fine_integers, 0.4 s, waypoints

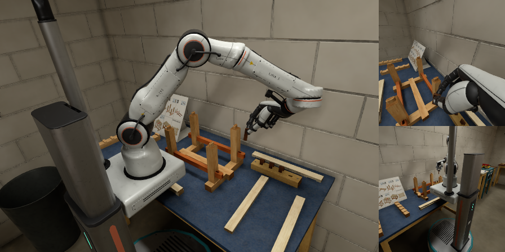R 471 -245 284, -32 43 -84, 78 63 3, 0, tips 30 58 176, 31 82 176, 8 50 103, -13 47 96, -28 47 88. Base. Camera -316 -684 804, 61 64 -47, 68 -72 -10
47111,-24462,28401,-11191,-23650,-3641,0,3020,5845,17616,3137,8152,17559,807,5042,10270,-1314,4704,9604,-2782,4734,8778,0,0,0

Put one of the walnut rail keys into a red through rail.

41960,-14105,34876,-5407,-24606,-3056,0,3336,8332,16534,2947,6504,16908,807,5051,10271,-1365,4710,9476,-2673,4788,8818,5,-19,0
